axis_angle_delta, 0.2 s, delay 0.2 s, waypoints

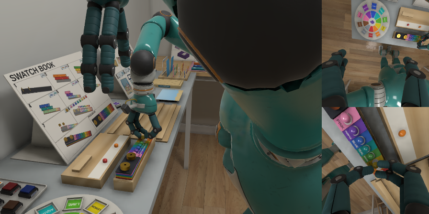R 389 -81 54, 0 0 -100, 85 -53 0, 3, tips 0 -12 130, 12 12 132, -12 6 129. L 375 250 346, 0 0 -100, 0 -100 0, 126, tips 0 75 145, 12 -74 147, -12 -74 147. Base. Camera 266 624 431, 9 -93 -36, -99 -10 0

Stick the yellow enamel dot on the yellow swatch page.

right position: 0.0 0.2 -1.0; rotation: -0.05 -0.18 0.98 0.7; gripper: 0.1; thumb: 0.0 0.4 -0.2; index: 0.0 -0.5 -0.2; middle: 0.0 0.0 0.0
left position: 0.1 0.0 0.0; rotation: 0.70 0.72 0.01 0.1
base: 0.0 0.0 0.0
